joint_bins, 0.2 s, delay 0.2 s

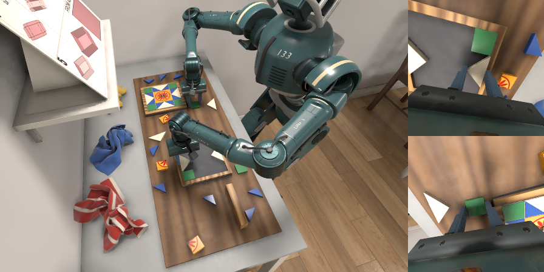R joints 71 61 -92 128 -108 81 -9, 332 -218 30, -1 1 -100, 98 -21 -1, 42. L joints 78 22 -90 83 80 -85 -38, 499 78 46, 0 1 -100, 99 -15 0, 39. Torso joints 330. Base. Camera 652 602 842, -26 -58 -77, -91 42 -1

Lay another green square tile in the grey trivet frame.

128 128 128 128 128 128 128 69 128 128 128 128 128 128 128 69 128 128 128 128
